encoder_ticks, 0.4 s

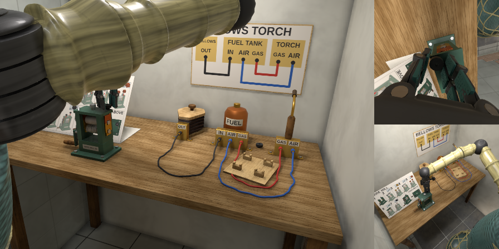R joints 104 27 74 104 100 78 -159, 697 17 203, 0 0 -100, -81 59 0, 34. Torso joints 669. Base. Camera -169 -507 474, 91 23 -34, 25 -97 3
3236,2356,2892,3236,3191,2936,234,34,669,0,0,2048

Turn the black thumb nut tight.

3234,2356,2893,3235,3191,2938,195,34,670,0,0,2048
